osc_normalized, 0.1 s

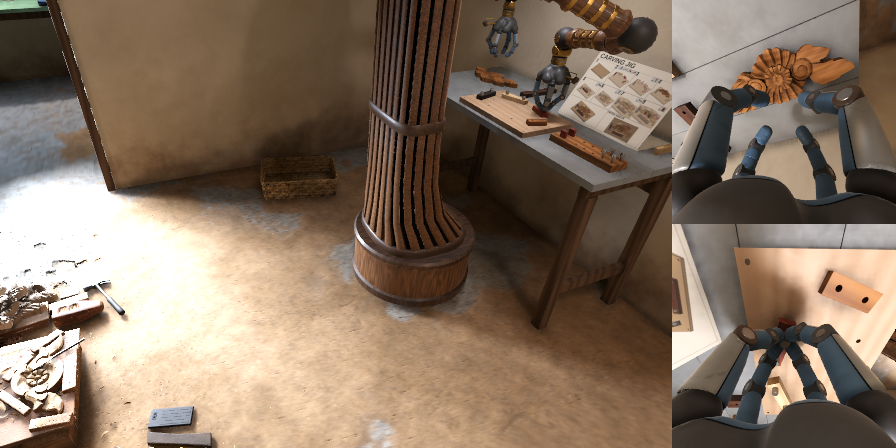R 517 -117 72, -1 0 -100, -72 70 1, 11, tips 0 -14 179, 16 0 179, 0 16 179, -15 0 179. L 687 434 142, 0 0 -100, -44 90 0, 62, tips 0 41 179, 41 0 179, 0 -41 179, -41 0 178. Base. Camera -1059 -1568 808, 31 75 -58, 93 -37 1

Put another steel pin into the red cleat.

[-0.004, 0.004, -0.005, 0.000, 0.000, 0.000, 1.00, 0.000, 0.000, 0.000, 0.000, 0.000, 0.000, 0.000, 0.000, 0.000, 0.000, 0.000, 0.000, 0.000, 0.000, 0.000, 0.000, 0.000, 0.000, 0.36, 0.000, 0.000, 0.000, 0.000, 0.000, 0.000, 0.000, 0.000, 0.000, 0.000, 0.000, 0.000, 0.000, 0.000, 0.000]
